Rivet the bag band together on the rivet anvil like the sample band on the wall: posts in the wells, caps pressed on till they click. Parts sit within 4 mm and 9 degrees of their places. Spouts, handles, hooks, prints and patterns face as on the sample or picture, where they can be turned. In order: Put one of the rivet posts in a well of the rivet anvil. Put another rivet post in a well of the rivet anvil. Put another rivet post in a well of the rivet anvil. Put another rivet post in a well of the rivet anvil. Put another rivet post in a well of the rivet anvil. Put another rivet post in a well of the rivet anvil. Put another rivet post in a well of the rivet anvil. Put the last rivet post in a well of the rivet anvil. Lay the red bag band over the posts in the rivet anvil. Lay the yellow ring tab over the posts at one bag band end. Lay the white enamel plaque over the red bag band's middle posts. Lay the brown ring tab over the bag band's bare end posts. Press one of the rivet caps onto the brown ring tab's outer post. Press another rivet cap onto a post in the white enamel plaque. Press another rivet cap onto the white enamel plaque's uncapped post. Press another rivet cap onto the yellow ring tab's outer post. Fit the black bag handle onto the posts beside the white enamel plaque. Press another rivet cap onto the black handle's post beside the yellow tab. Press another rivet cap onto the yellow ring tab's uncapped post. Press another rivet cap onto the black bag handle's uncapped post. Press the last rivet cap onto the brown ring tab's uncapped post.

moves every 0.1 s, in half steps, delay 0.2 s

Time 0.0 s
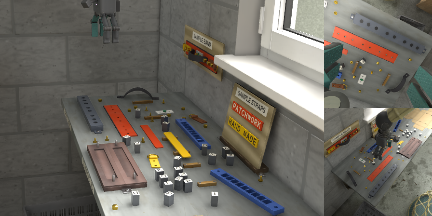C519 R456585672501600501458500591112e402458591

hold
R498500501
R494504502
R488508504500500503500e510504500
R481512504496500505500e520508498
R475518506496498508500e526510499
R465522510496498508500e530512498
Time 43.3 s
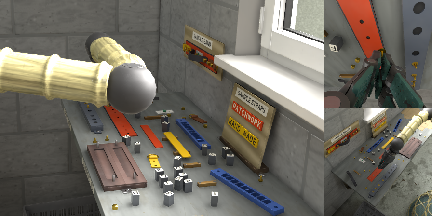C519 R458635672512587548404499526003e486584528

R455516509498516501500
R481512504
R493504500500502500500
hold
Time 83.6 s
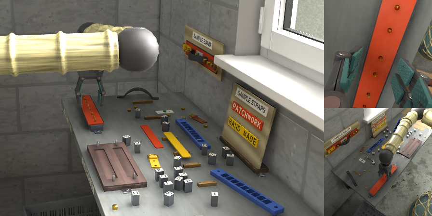C519 R446638673500600500404500473060e487569558

R555500411500502500500e496498393
R555500408498504501500e492498391
R556498409e488502396
R555498411500502500500e483504395
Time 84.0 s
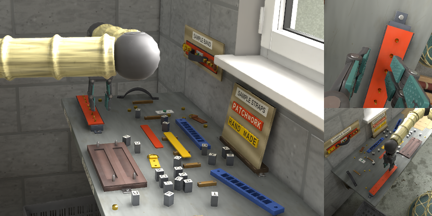C519 R456637656500600501403500475038e487569540

R555500411500502500500e478504396
R555500411500504500500e474504403
R556500409e470500404
R555500408497502500500e467500404
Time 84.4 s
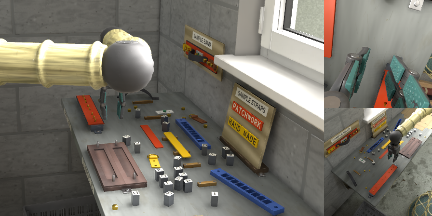C519 R468637636499600501403500477038e484570517

R555498411497502500500e465504412
R555500411499504498500e461504413
R556500409500504500500e458500415
R555498411e457500420
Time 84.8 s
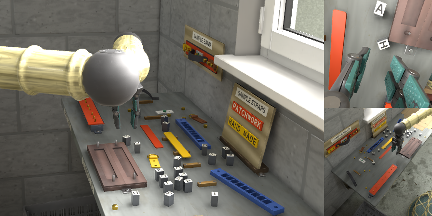C519 R480637616499600501402500479038e477570496

R555498411499502498500e457508428
R555502411499504498500
R553510412
R546518426498502501500
